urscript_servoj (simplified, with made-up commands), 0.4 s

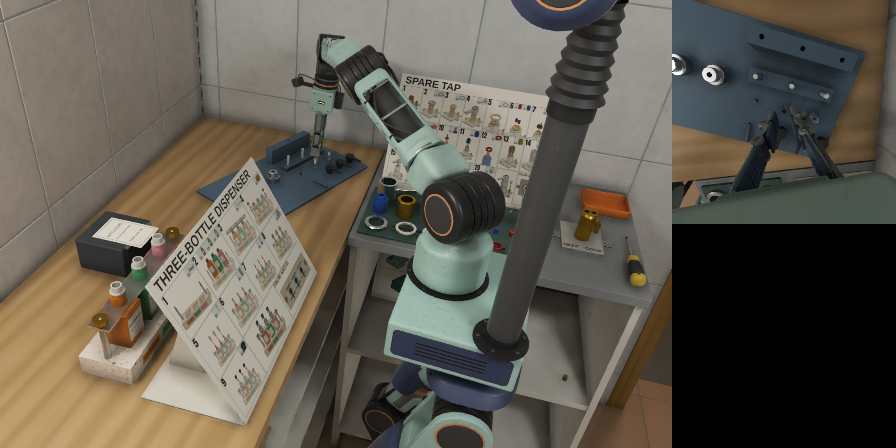R joints 39 69 -35 44 39 74 105, 475 -532 924, 8 2 -100, 17 -99 0, 22. Torso joints 391. Base. Camera -11 902 1722, 23 -79 -57, -95 -32 7
servoj([0.6891, 1.2033, -0.6169, 0.7624, 0.6761, 1.2836, 1.8366])
rq_move(214)
set_torso([0.391])
set_base([0.000, 0.000, 0.0000])

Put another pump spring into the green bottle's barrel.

servoj([0.6805, 1.2149, -0.6138, 0.7838, 0.6780, 1.2457, 1.8310])
set_base([0.000, 0.000, 0.0002])
